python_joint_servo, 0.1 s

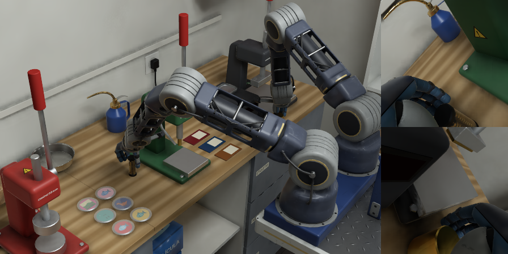R joints 10 55 -22 116 31 -18 17, 618 -418 922, 0 0 -100, 40 -92 0, 64, tips 13 1 104, 18 78 105, 3 78 105, -10 78 102. L joints 25 64 25 86 32 1 -58, 831 160 937, -2 -14 -99, -99 16 0, 48, tips 13 -9 104, 18 -69 105, 4 -70 105, -10 -70 102. Torso joints 686. Camera -231 1143 1982, 54 -65 -53, -77 -64 1
right.servo_j([0.172, 0.963, -0.378, 2.025, 0.534, -0.312, 0.290])
right.gripper.move(0.064)
right.move_thumb(0.013, 0.001, 0.104)
right.move_index(0.018, 0.078, 0.105)
right.move_middle(0.003, 0.078, 0.105)
right.move_ring(-0.010, 0.078, 0.102)
left.servo_j([0.435, 1.113, 0.438, 1.509, 0.555, 0.023, -1.008])
left.gripper.move(0.048)
left.move_thumb(0.013, -0.009, 0.104)
left.move_index(0.018, -0.069, 0.105)
left.move_middle(0.004, -0.070, 0.105)
left.move_ring(-0.010, -0.070, 0.102)
torso.move(0.686)

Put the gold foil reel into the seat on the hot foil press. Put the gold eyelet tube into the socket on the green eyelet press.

right.servo_j([0.172, 0.962, -0.378, 2.026, 0.534, -0.312, 0.290])
right.move_thumb(0.013, 0.001, 0.105)
right.move_index(0.018, 0.077, 0.105)
right.move_ring(-0.011, 0.078, 0.102)
left.servo_j([0.441, 1.119, 0.448, 1.512, 0.551, 0.018, -1.012])
left.move_thumb(0.013, -0.008, 0.104)
left.move_middle(0.003, -0.070, 0.105)
